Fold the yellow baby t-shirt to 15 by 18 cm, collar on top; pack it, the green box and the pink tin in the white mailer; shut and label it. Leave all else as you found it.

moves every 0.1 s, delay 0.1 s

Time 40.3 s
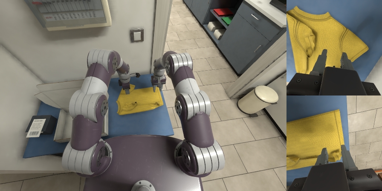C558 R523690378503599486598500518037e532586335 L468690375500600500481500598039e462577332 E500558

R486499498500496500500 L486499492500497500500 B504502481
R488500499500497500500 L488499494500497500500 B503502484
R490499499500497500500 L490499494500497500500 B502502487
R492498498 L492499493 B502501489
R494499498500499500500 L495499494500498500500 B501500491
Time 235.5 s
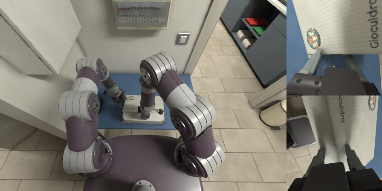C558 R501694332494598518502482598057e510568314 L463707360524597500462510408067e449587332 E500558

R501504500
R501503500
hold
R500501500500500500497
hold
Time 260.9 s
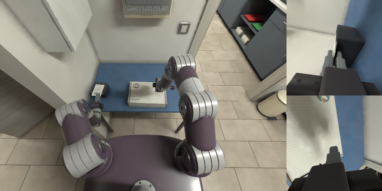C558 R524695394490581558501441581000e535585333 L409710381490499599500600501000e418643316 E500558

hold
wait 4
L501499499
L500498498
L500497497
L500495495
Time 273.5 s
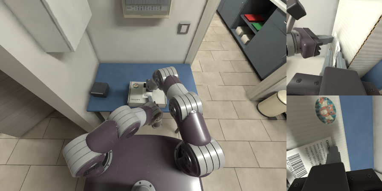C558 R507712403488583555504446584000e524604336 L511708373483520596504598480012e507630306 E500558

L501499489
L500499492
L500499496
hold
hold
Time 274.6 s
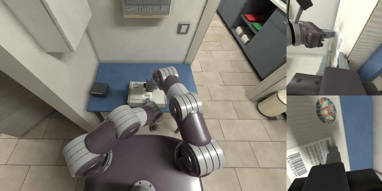C558 R507711402488583554504446584000e525603336 L503704367483520596504598480032e506623306 E500558

R499498496500499499500 L462487498498501499509
R499498496 L461488499497501499500
R500499496 L462488499497501500509
R500500495 L462489499497501500500
R500499495 L461489499497501500509
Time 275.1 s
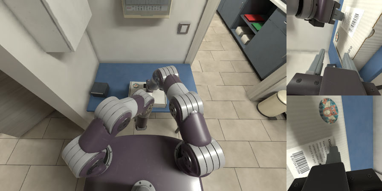C558 R507711401488583554502446584000e524602336 L485699366486526596504597474050e496615313 E500558

R500499496 L461490499497501500500
R500499496 L461491500497501500507
R500499495 L464493500498501500500
R500499496 L469494500498501500504
R500500497 L475495500
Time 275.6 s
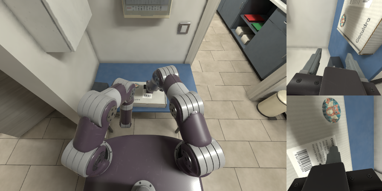C558 R507711399488583554502446584000e524602335 L465694366489532594504595468066e476608323 E500558

R500500497 L482497500499500500500
L491498499
hold
hold
R501499499
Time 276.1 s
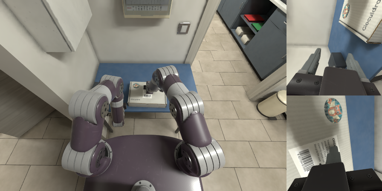C558 R507711398488583554502446584000e524602335 L457693366489534593504594466070e466606325 E500558

hold
hold
R501499499
R502499499 L501500499
hold
L501499500
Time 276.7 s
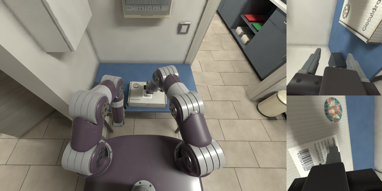C558 R508711398488583554502446584000e525601335 L457693366489534593504594466070e466606325 E500558

hold
hold
hold
R500500499
hold
R500500499
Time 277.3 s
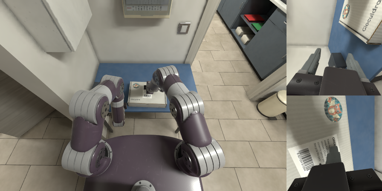C558 R507711398488583554502446584000e525602335 L457693366489534593504594466070e466606325 E500558

R500500499
hold
R501500500
hold
R500501499
R500501499
R500499499
hold
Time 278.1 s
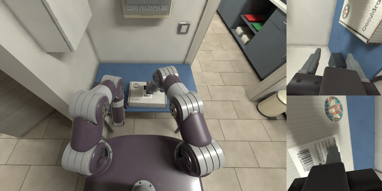C558 R507712398488583554502445584000e524602335 L457693366489534593504594466070e466606325 E500558

hold
hold
hold
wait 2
R501498499500500501500
R501497498
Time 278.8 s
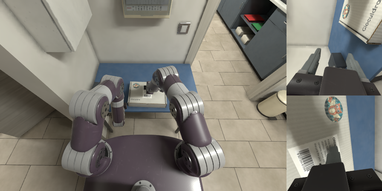C558 R508712398487583554503446584000e525602335 L457693366489534593504594466070e466606325 E500558

R501496497
R500497495
R500498493
R500499493
R500499494
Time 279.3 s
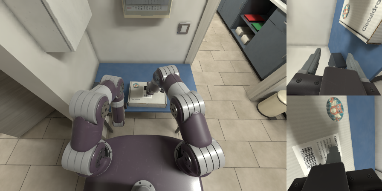C558 R508711396487583554503446584000e525600335 L457693366489534593504594466070e466606325 E500558

R500500494
R500500494500500501500
R500501495
R500501496
R500501497
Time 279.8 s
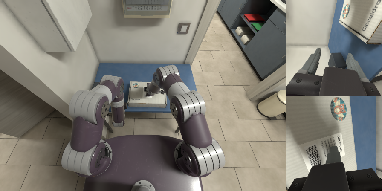C558 R508712393486583554503446584000e524600334 L457693366489534593504594466070e466606325 E500558

R500500499
hold
R500500500
hold
R500501499
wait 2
R500502499
hold
R500499499
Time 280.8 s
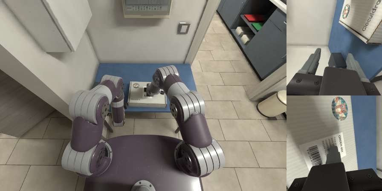C558 R508712393487583554503446584000e524601335 L457693366489534593504594466070e466606325 E500558

R500499499500500500500
hold
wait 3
R500499499
R500498498
R500496497500500499500
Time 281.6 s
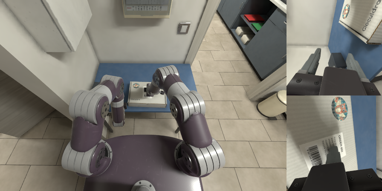C558 R508712393487583554503446584000e524600334 L457693366489534593504594466070e466606325 E500558

R500496496
R500497495
R500499493
R500500493
R500500494
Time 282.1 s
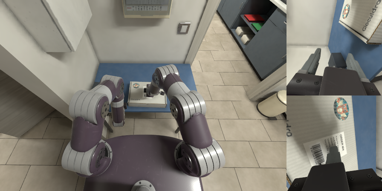C558 R508711390487583554503446584000e523599333 L457693366489534593504594466070e466606325 E500558

R500500495500500501500
R500501495
R500501496
R500501498
hold
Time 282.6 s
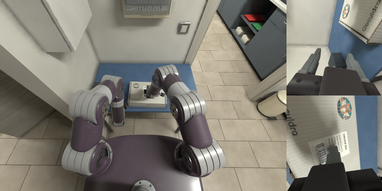C558 R507712389487583554503446584000e523599333 L457693366489534593504594466070e466606325 E500558

hold
R500500500
hold
R500501499
hold
R500502499
hold
R500499499
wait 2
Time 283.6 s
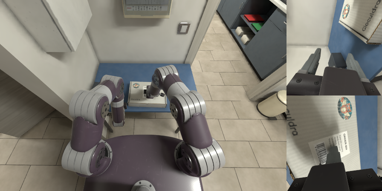C558 R507712389487583554503446584000e523599333 L457693366489534593504594466070e466606325 E500558

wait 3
R500499499
R501497498
R501496497
R500497496
R500498494
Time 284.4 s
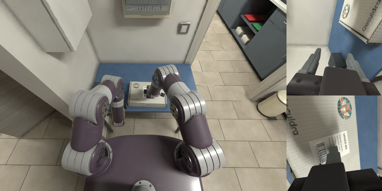C558 R508711388487583554503446584000e523598333 L457693366489534593504594466070e466606325 E500558

R500499493
R500499493
R500500494
R500500495
R500501496
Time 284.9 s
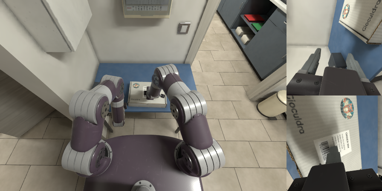C558 R508711385487583554503446584000e523597332 L457693366489534593504594466070e466606325 E500558

R500501497
R500501498
R500501498
hold
R501500499
